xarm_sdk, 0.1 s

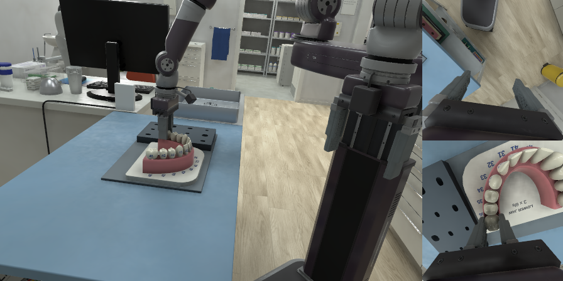R 471 -362 79, 0 0 -100, 76 64 0, 29. L 418 230 250, 0 0 -100, 0 100 0, 94. Base. Camera 873 443 439, -54 -75 -39, -82 56 8
right.set_servo_cartesian([470.7, -361.6, 78.9, 180.0, -0.3, 130.1])
right.set_gripper_position(260)
left.set_servo_cartesian([418.2, 230.0, 250.3, -180.0, -0.1, 180.0])
left.set_gripper_position(850)
base.move(0.0, 0.0, 0.0)

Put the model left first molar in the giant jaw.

right.set_servo_cartesian([470.5, -362.6, 77.9, 180.1, -0.2, 130.1])
right.set_gripper_position(395)
left.set_servo_cartesian([418.5, 229.8, 250.4, -180.0, -0.1, 180.0])
